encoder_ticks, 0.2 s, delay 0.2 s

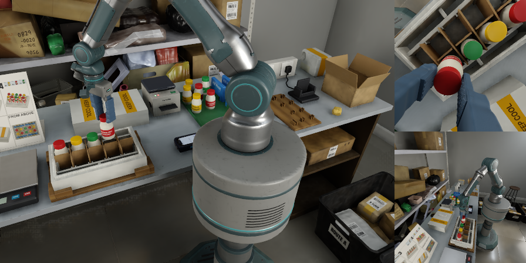R joints -55 36 106 0 36 101, 341 442 189, 1 1 -100, 71 70 2, 37. Torso joints 241. Base. Camera -651 340 790, 79 -21 -58, -25 -97 1
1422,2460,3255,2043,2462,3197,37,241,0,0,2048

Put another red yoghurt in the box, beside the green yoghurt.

1420,2512,3259,2036,2402,3199,30,241,0,0,2048
